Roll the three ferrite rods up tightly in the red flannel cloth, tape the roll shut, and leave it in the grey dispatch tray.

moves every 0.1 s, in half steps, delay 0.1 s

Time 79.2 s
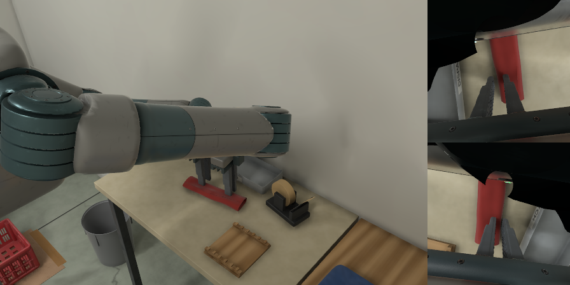C536 R497726493499600499558501581013e514619419 L476726507499600500442500419019e392653516

R482462474500500498516 L472466464
R474472465 L474484467
R474484467
R482494476 L495498493500500500500
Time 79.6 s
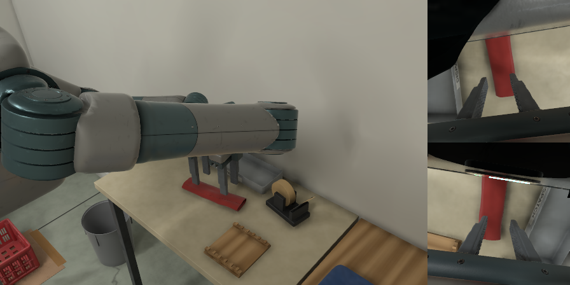C536 R495720489500600500558500581048e518615416 L473720503500600500442500419048e389654517

hold
L498500500
hold
hold
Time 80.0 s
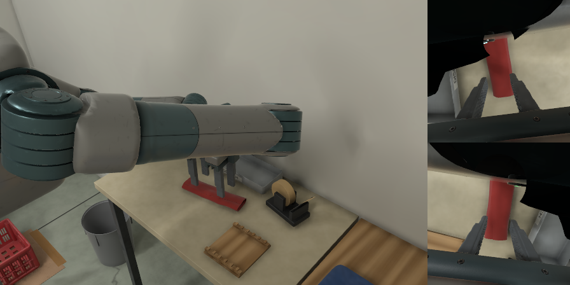C536 R494720487500600500558500581048e518615415 L473720503500600500442500419048e389654517

R505470493500490500500e511478498 L480496509500500500519
R514442490500480500497e523456488 L464494520500498500532
R523418486500470500500e530442483 L448492529
R526412482500462502500e530440479 L445492533
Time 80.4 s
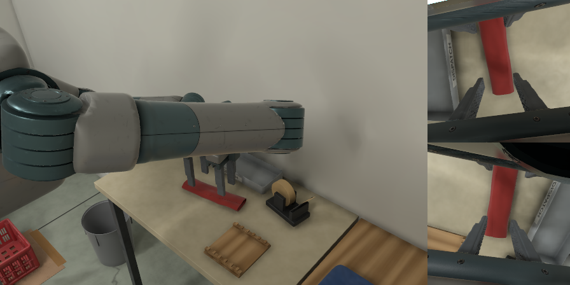C536 R495716487500600500554500584046e520612414 L470720504500600500442500419078e386654518

R535414478500458502500 L448492529500498500500
R546420472500454500500 L455494524
R557432466500454500500 L471496515
R567446459500454500497 L484498507
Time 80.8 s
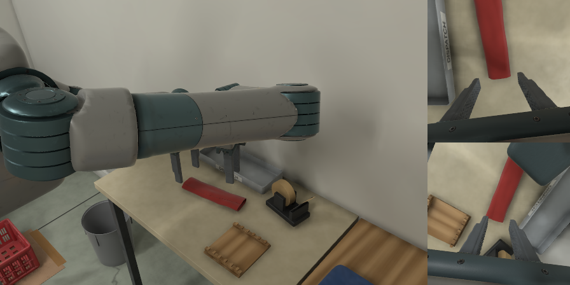C536 R501701484500600500533500594045e526601409 L462718509500600500443500418080e377654522

R577464455500456500500
R582478452500456500500
R584488453500456500500e519482451
R582492452500454500500e517482454
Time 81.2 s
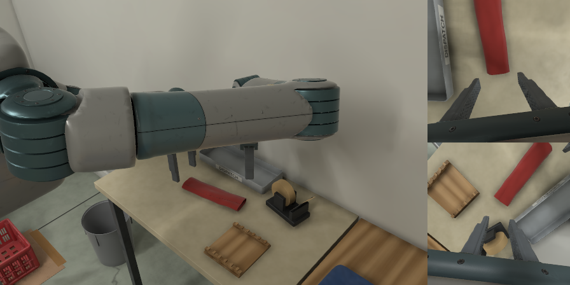C536 R513694477500600500506500600042e531595399 L460718510500600500443500418080e376654523

R582492452500454500500
R584492451500454500500
R582494450500456500500 L498498500
R584498451500456500500
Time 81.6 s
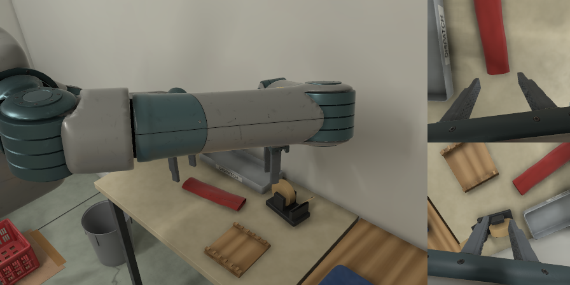C536 R528693469499600500478500598042e534592390 L460718510500600500443500418080e376654523

R582502452500454500500
R582508452500456498500
R570514460500464498500
R557518466500474498500e501506486
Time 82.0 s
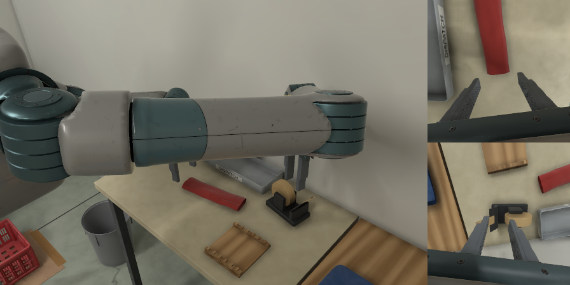C536 R545694460499600500451500587042e536593381 L460718510500600500443500418080e376654523

R534512480e500504500
hold
hold
R498498500
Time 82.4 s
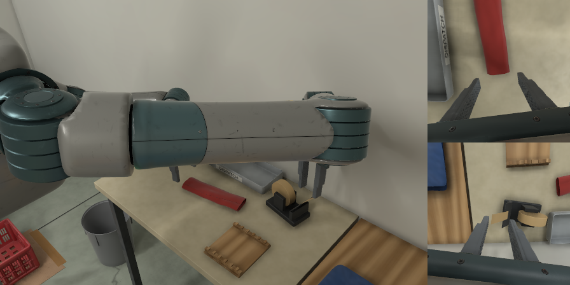C536 R551696456499600500443500582042e536593380 L460718510500600500443500418080e376654523

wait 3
L498498502
R496498501
hold
hold
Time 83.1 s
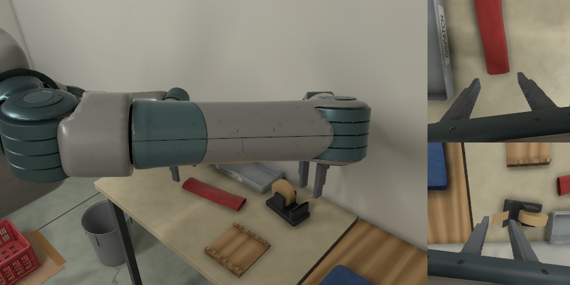C536 R551696456500600500443500582042e536593380 L460718510500600500443500418080e376654523

hold
R496512497500498500500
R497528495
R497542495
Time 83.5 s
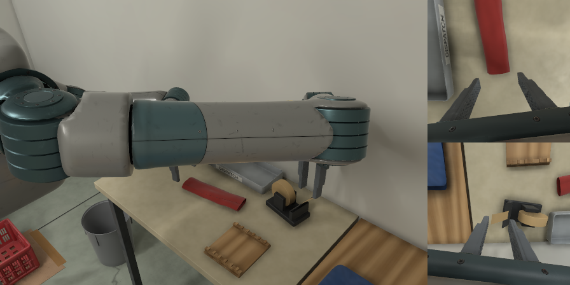C536 R551698456500600500443500582042e536593380 L460718511500600500443500418080e376654523

R496546497
R498540500
R496532499500498498493
R496520501
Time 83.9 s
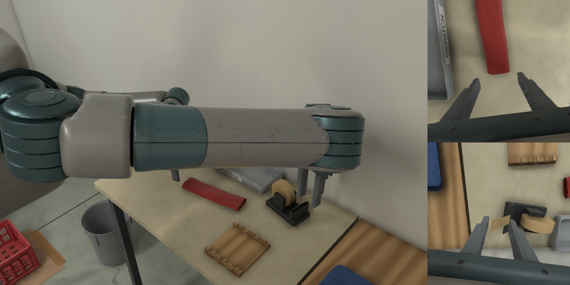C536 R551706456499600500442500582035e535599382 L460718511500600500443500418080e376654523

R495508503500500498492
R493498505
R493494507500500500492
R493490507
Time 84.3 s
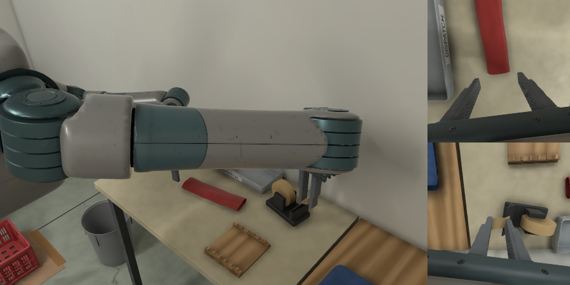C536 R550707457500600500442500582019e535600383 L460718510500600500443500418080e376654523

R495488505500500500491
R495488505
R493490505500500500490
R493492505
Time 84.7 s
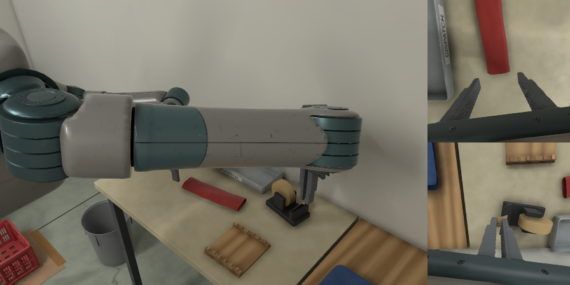C536 R550706458500600500442500582001e535599383 L460718510500600500443500418080e376654523

R495492503
hold
R496496501
R493498507
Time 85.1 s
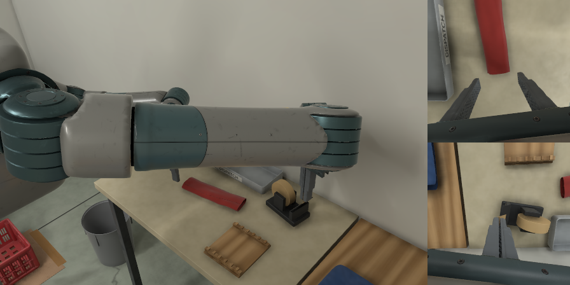C536 R549705458500600500442500582001e535599383 L460718511500600500443500418080e376654523

R487498514
R483500517
R480500519
R480500519
